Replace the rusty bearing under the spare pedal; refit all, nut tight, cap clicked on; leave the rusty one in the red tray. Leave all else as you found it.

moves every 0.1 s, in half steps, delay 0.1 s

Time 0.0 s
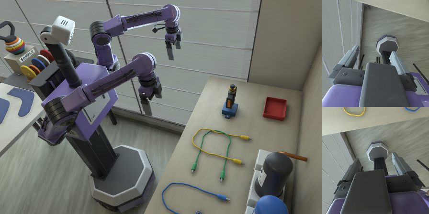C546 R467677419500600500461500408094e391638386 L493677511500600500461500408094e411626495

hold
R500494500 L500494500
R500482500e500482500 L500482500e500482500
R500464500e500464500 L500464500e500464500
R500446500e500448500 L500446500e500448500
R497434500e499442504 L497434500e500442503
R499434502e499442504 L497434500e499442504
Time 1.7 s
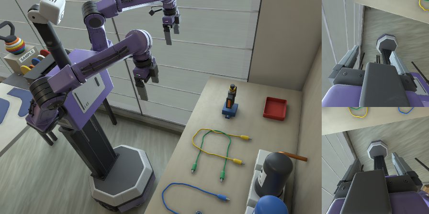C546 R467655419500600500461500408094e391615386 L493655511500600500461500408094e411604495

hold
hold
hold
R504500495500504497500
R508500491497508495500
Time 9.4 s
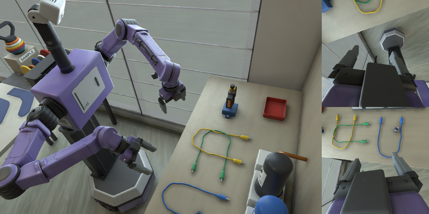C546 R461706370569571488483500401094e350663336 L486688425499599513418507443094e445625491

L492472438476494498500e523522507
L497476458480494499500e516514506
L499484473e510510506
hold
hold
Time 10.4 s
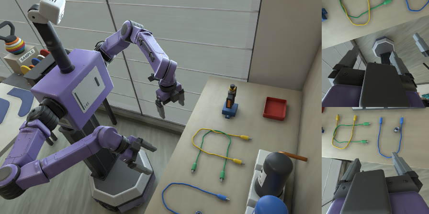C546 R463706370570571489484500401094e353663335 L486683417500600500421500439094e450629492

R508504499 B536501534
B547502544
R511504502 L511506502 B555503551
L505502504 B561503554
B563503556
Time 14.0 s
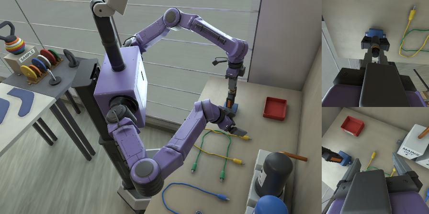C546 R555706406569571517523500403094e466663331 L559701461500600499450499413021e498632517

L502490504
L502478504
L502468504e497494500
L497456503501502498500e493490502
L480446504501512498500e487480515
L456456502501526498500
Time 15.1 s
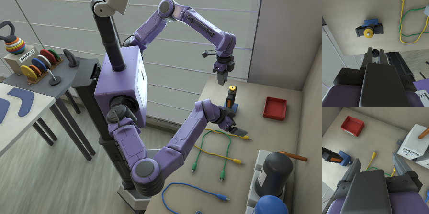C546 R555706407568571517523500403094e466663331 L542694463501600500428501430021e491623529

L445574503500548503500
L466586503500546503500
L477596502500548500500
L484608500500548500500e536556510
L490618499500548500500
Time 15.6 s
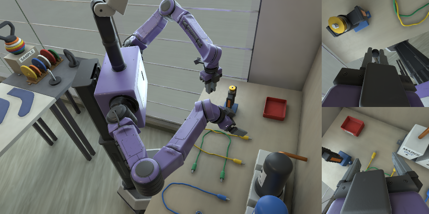C546 R555706407568571517523500403094e466663331 L532710463500600500409500458021e495630533

L494628500500548500500
L499630502500548500500e539576497
L499624502498546499500e535576496
L500610500498540499500e529570493
L498582499498528499500e519552493
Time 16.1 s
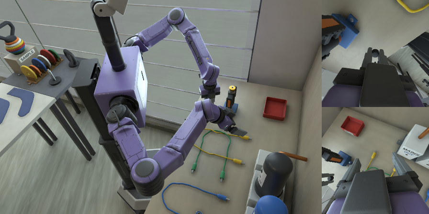C546 R555706407568571517523500403094e466663331 L532736463500600500400500491021e503645532

L498554499
L500528500
L500512500500500500525
hold
hold
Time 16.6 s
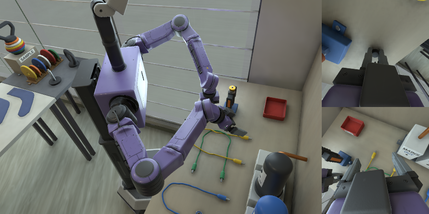C546 R555706407568571516523500403094e466664331 L531745463500600500400500500035e504649531

hold
hold
hold
L499466502500512500500
L499434502500524500500
L502398501500538500500e482462527
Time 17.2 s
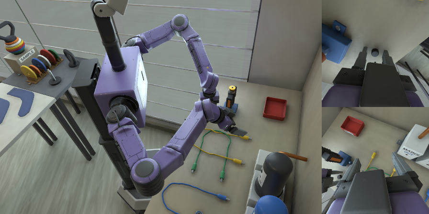C546 R555706407568571517523500403094e466664331 L531741463500600500400500505046e504647533

L500380500500546500500e479460527
L500372500500550500500e478460526
L503372500500552500500e479462522
L506378500500552500500e481466516
L511388499502552501500e485474508
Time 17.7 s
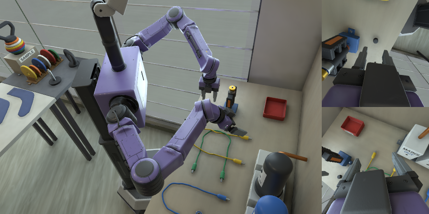C546 R555706407568571517523500403094e466663331 L532716463500600500408501539046e499639538

L518402500502550501500
L530412499502548501500
L551422496500548500500
L575432496500550500500
L600454494500550500500e525528453
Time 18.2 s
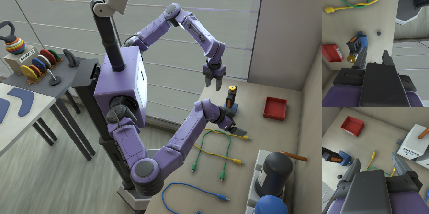C546 R555706407569571516523500403094e466663331 L540698463500600500427500568046e498637536

L614480492500550500497e532544441
L603512493500550500497e532554444
L580536495500548500500e526558457
L547548498500542497500e519548477
L521546500500536497500
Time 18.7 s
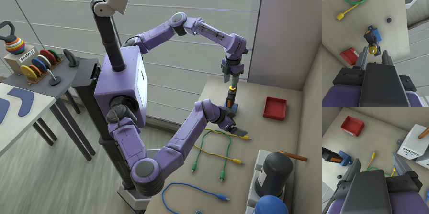C546 R555707406568571516523500403094e466663331 L558699462499600500455499589043e504647526

L507538501500528497500
L503530500498528499500
L500520500500552500500
L500510500500582500500
L500504500500604500500e509536505
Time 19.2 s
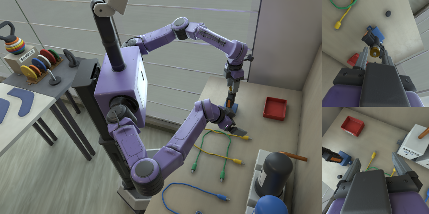C546 R555706407568571517523500403094e466664331 L559705462500600500486500599043e506651526

L500500500500614500500
L500502500500616500500
L502500501500612500500
L500500500500580500500
L500500500500544500500
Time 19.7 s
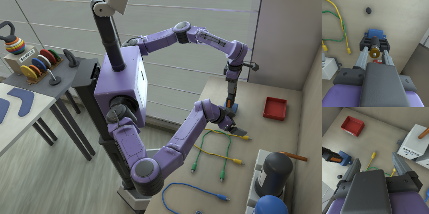C546 R555706407568571517523500403094e466663331 L559705462500600500558500581043e507658527

hold
L499500502500504500467
hold
hold
hold
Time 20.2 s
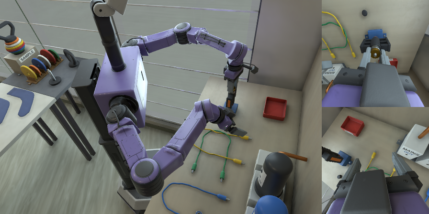C546 R555706406568571517523500403094e466663331 L559705461500600500564500577028e507658527

hold
hold
L502498504501456498500e499496502
L502498504501410498500
L502496504501374498500
L502496504501360498500
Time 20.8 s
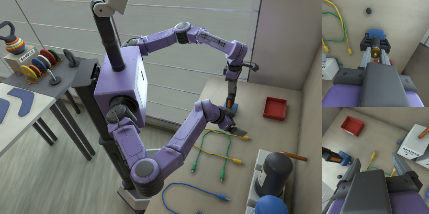C546 R555706406568571517523500403094e466663331 L559705461500600500533500595028e507656527

L502494504500356500500e491458495
L502494504500356500500
L502494504501356498500
L502494504501356498500e489460488
L502494504500354500500
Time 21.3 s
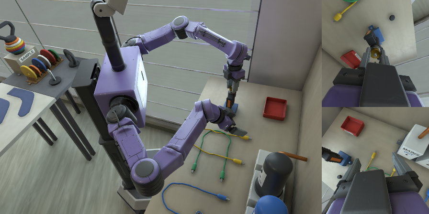C546 R555706406568571517523500403094e466663331 L559705461500600500438500578028e505647525

L502494504500354500500
L502494504500356500500e486460483
L502494504502356501500
L502494504502356501500e484464479
L502494504500356500500
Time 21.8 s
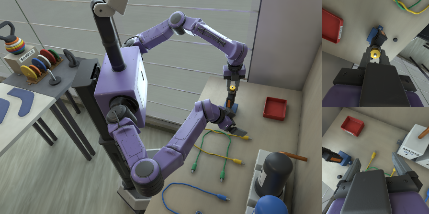C546 R555706406568571517523500403094e466663331 L559705461500600500401500489028e502640522

L502494504500356500500
L502494504502356501500e482468474
L502494504502354501500
L502494504500354500500
L502494504500356500500
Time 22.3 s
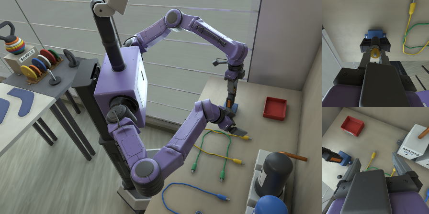C546 R555706406568571517523500403094e466663331 L559705461500600500456500410028e498633517

L502494504501356498500e479472469
L502494504501356498500
L502494504501356498500
L502494504501356498500
L500494503501356498500
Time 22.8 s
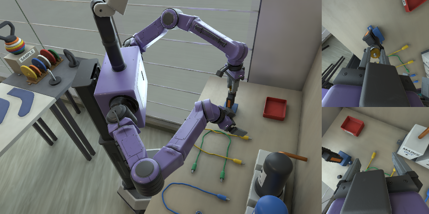C546 R555706406568571516523500403094e466663331 L559705461500600500552500415028e494628510

L500494503500356500500e478482461
L502494504500364500500
L502494504500402500500
L502494504501444498500
hold
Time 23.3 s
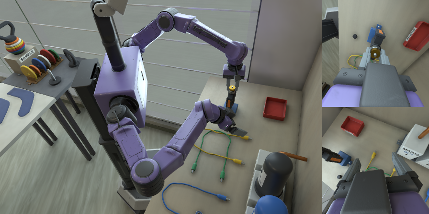C546 R555706406568571517523500403094e466663331 L559705461500600500598500480028e490625503

hold
hold
hold
L502494504500502500510
hold
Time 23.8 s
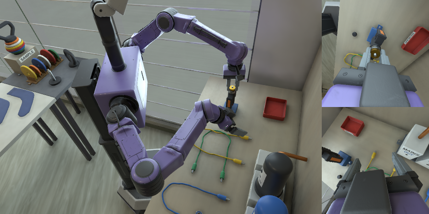C546 R555706406568571517523500403094e466663331 L559704461500600500599500483030e490625503

hold
hold
L498502499502524501500
L498502499503566500500
L500504500500606500500e518512531
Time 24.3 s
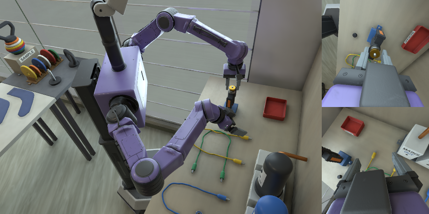C546 R555706407568571517523500403094e466663331 L559704462500600500596500471038e490625503

L500504500500630500500
L500504500500638500500
L500502500500640500500e523520541
L500500500500642500500
L500498500500642500500
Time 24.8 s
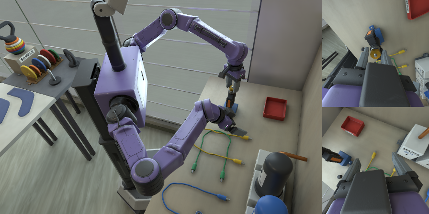C546 R555706407568571517523500403094e466663331 L559705461500600500531500405038e495629511

L500500503500642500500
L499500502500642500500e521530537
L500500500500642500500
L500500500500640500500
L502500501500640500500e521536528
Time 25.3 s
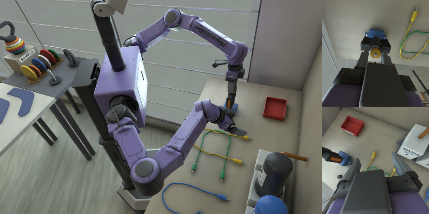C546 R555706407568571517523500403094e466663331 L559705462500600500436500423038e499634518

L500500500500640500500
L500500500500642500500
L500500500500642500500e516536521
L500500500500642500500
L500500500500640500500e516540519
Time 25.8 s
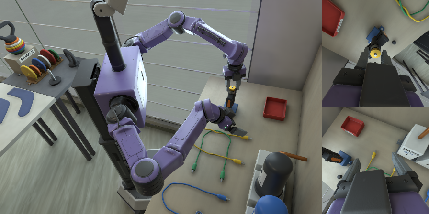C546 R555706407568571517523500403094e466663331 L559705461500600500401500513038e503642523

L500500500500640500500
L502500501500640500500
L500500503501642498500e511540515
L499500502501642498500
L500500500500642500500
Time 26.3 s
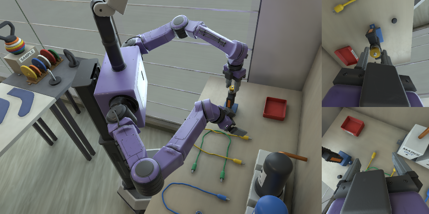C546 R555706407568571517523500403094e466663331 L559705462500600500458500591038e505649526

L500498500500642500500e509542508
L500500500500640500500
L500500500500640500500
L500500500500618500500
L500500500500576500500
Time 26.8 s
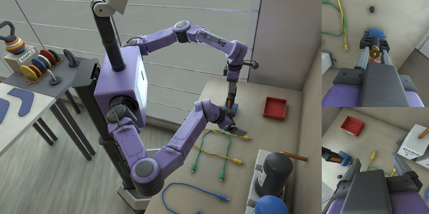C546 R555706407568571516523500403094e466663331 L559704462500600500552500586038e507657527

hold
hold
L499500502500502500472
hold
L502500504
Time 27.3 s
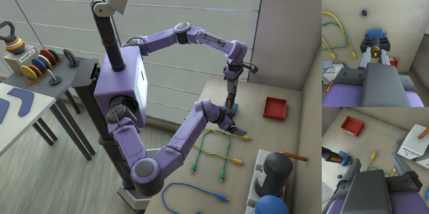C546 R555706406569571517523500403094e466663331 L559705461500600500565500576028e507658527

hold
L502500504500474500500e500500500
L502498504500432500500
L502496504500392500500
L502496504500370500500e494466498
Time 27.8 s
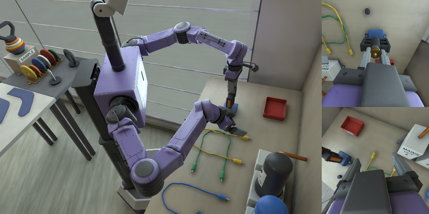C546 R555706406568571517523500403094e466664331 L559704461500600500540500591028e507656527

L502496504500360500500
L502494504500358500500
L502494504500356500500e489458491
L502494504500356500500
L502494504500354500500e489462488
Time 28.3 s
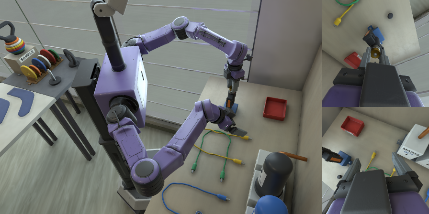C546 R555706406568571517523500403094e466664331 L559704461500600500446500584028e505648526

L502494504500354500500
L502494504500354500500
L502494504500356500500e486460483
L502494504501356498500
L502494504501356498500
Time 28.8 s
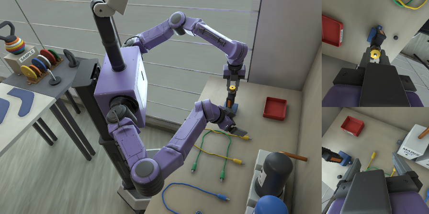C546 R555706406568571517523500403094e466663331 L559704461500600500400500499028e502640523

L502494504500356500500e483464477
L502494504500356500500
L502494504500356500500
L502494504502356501500e481468470
L502494504502356501500
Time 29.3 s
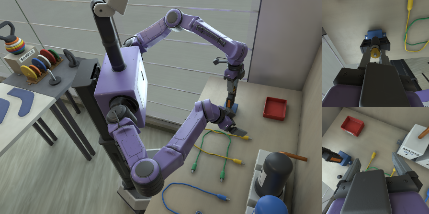C546 R555706406568571517523500403094e466663331 L559704461500600500447500415028e498633517

L502494504500356500500
L502494504500356500500e479472466
L502494504501356498500
L502494504501356498500
L502494504501356498500e479480463
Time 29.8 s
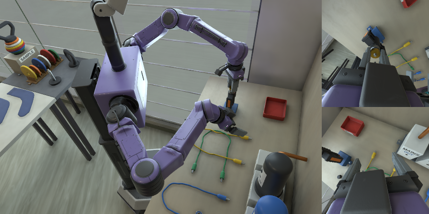C546 R555706406568571517523500403094e466663331 L559704461500600500544500410028e494628510

L500494503501356498500
L502494504501356498500
L502494504501380498500
L502494504501424498500
hold
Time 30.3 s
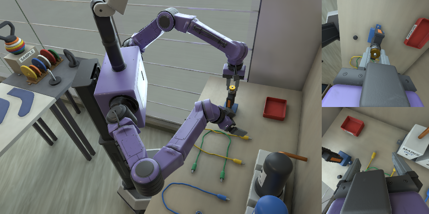C546 R555706406568571517523500403094e466663331 L559704461500600500597500477028e490625503

hold
L502494504500496500500
hold
hold
L502494504500500500510
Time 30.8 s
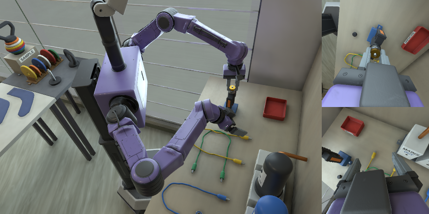C546 R555706406568571517523500403094e466663331 L559704461500600500599500483028e490625503

hold
hold
hold
L498502499500508500500
L498502499500544500500
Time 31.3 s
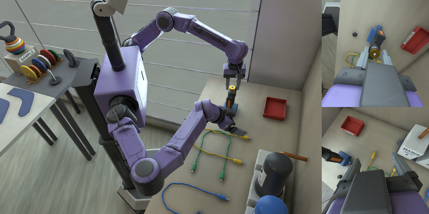C546 R555706407568571517523500403094e466663331 L559704462500600500598500482038e490625503

L500502500500588500500e516510527
L500502500500620500500
L502502501500636500500
L500504500500640500500e522520539
L500502500501642498500
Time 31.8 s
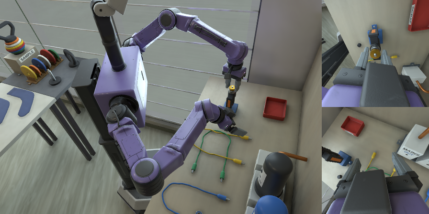C546 R555706407568571517523500403094e466663331 L559704462500600500558500418038e493627509

L500500500500640500500
L499500502500640500500e521526537
L500500500500640500500
L500500500500642500500
L500500500500642500500e521532531
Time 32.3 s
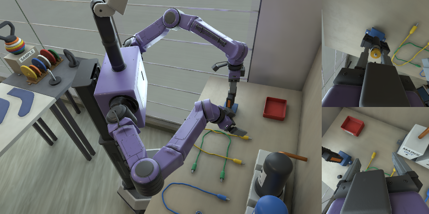C546 R555706407568571517523500403094e466663331 L559704462500600500462500407038e498632516

L500498500500642500500
L500500500500642500500
L500500503500642500500e519536527
L500500500500640500500
L502500501500640500500
